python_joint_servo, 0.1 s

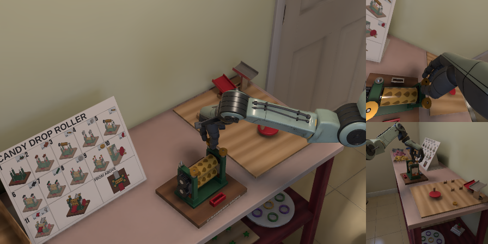R joints -42 25 83 -35 -96 67, 595 318 174, 0 0 -100, 85 -53 -1, 20, tips 18 36 148, 31 76 150, 6 75 149, -14 52 68. Torso joints 829. Base. Camera -197 1321 1358, 51 -56 -66, -74 -67 0
arm.servo_j([-0.739, 0.440, 1.454, -0.616, -1.674, 1.164])
arm.gripper.move(0.020)
arm.move_thumb(0.018, 0.036, 0.148)
arm.move_index(0.031, 0.076, 0.150)
arm.move_middle(0.006, 0.075, 0.149)
arm.move_ring(-0.014, 0.052, 0.068)
torso.move(0.829)
base.move(0.000, 0.000, 0.000)

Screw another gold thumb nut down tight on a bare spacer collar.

arm.servo_j([-0.697, 0.360, 1.577, -0.508, -1.532, 0.866])
arm.gripper.move(0.024)
arm.move_thumb(0.018, 0.034, 0.148)
arm.move_index(0.031, 0.079, 0.150)
arm.move_middle(0.007, 0.077, 0.149)
arm.move_ring(-0.013, 0.051, 0.068)
